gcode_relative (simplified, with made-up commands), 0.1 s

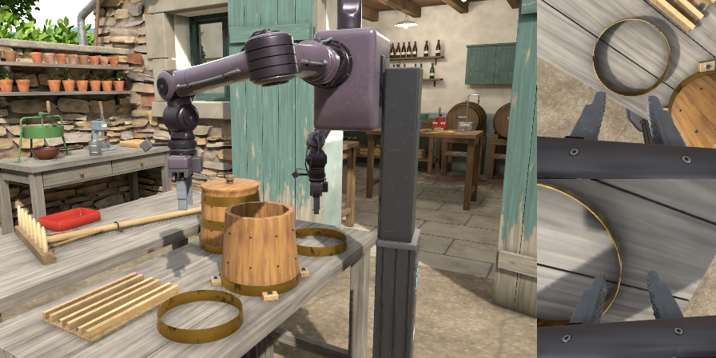R 252 -369 114, 2 -8 -100, 21 -97 9, 43. L 353 436 325, 0 -1 -100, 32 -95 1, 44. Base. Camera -246 1355 594, 37 -91 -19, -93 -38 -1

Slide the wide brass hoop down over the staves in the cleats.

T1 G91 G1 X-2.3 Y0.7 Z-9.6 A-0.2 B0.2 C0.4 S43.2
T2 G91 G1 X0.3 Y24.3 Z-4.1
